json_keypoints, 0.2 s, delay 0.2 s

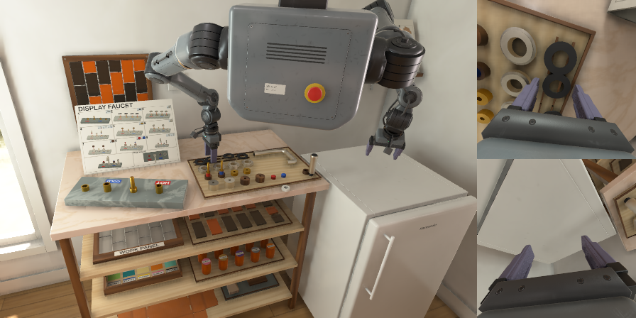R 389 -359 188, 47 0 -88, 0 100 0, 94. L 434 366 34, 0 0 -100, 79 62 0, 66. Base. Camera -861 -42 766, 86 18 -48, 23 -97 4
{"right": {"points": [333.2, -358.8, 294.5, 389.1, -415.7, 188.3, 389.5, -301.7, 188.6]}, "left": {"points": [433.5, 365.9, 153.8, 467.8, 392.6, 34.0, 400.1, 339.6, 33.7]}, "base": [0.0, 0.0, 0.000]}

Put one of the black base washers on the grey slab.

{"left": {"points": [433.5, 366.0, 150.2, 467.8, 392.7, 30.4, 400.1, 339.7, 30.1]}, "base": [-0.1, 0.1, 0.000]}
